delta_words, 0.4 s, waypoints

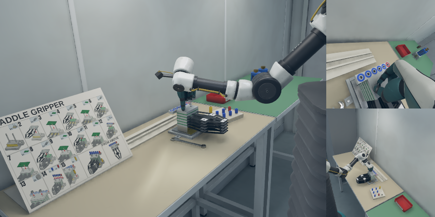R 63 416 1201, 0 100 1, 13 -1 99, 0, tips 18 38 124, 16 58 125, 6 45 63, -10 43 56, -22 41 51. Base. Camera 1394, -2 33 94, 100 7 0

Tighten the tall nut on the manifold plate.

R left 1 down 1 away 1 tipnear 1 cw 6t506543473i511456470m500500500r500500500l500500501 B500500500
